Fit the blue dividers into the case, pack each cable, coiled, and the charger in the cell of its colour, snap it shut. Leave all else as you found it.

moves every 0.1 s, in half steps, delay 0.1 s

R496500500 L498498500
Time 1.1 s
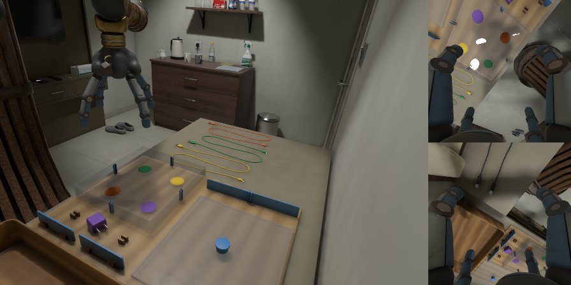C526 R373566343500600500560500580195t500390679i609500679m500609679r391500679e343500442 L439563425500600500440500420195t500610679i610500679m500390679r390500679e422498527

B502503502
B508511506
B517521511
B524531516
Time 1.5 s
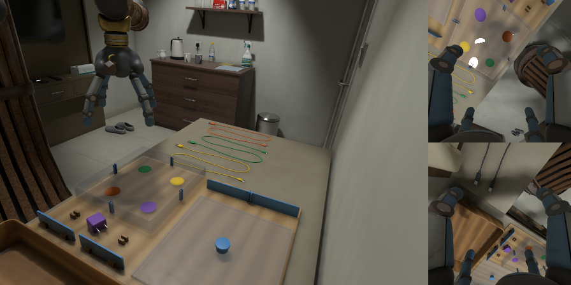C526 R379566345501600500558499581195t500390679i609500679m500609679r391500679e349500445 L443562428500600500442500419195t500610679i610500679m500390679r390500679e427498531

B530539520
B535546523
B537549525
B537550526
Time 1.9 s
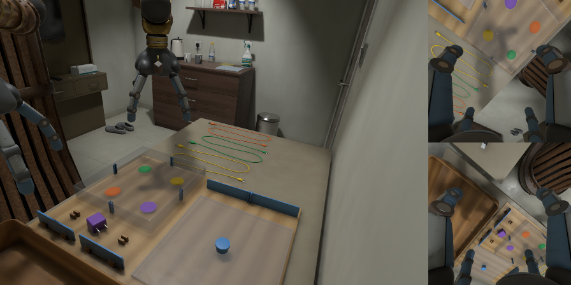C526 R413566358500600500552500585195t500390679i609500679m500609679r391500679e374500455 L471563445500600500448500415195t500610679i610500679m500390679r390500679e445498546

L492496501 B536548525
B533544523
B528537520
B522529516
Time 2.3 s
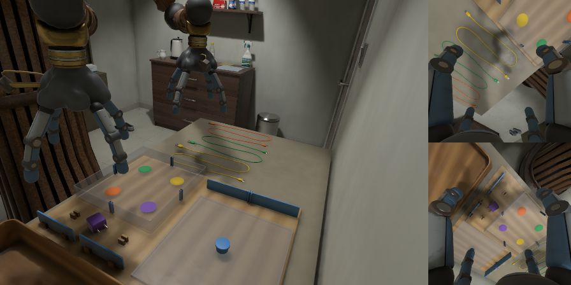C526 R443566374500600500546500589195t500390679i609500679m500609679r391500679e398500468 L495563465499600500454499411195t500610679i610500679m500390679r390500679e462498564

B515520511
B508510505
hold
R494498497
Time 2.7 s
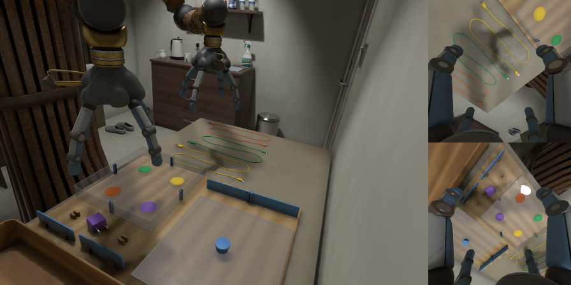C526 R451566379500600500545500590195t500390679i609500679m500609679r391500679e404500472 L502563471499600500455499410195t500610679i610500679m500390679r390500679e467498569

hold
hold
hold
hold
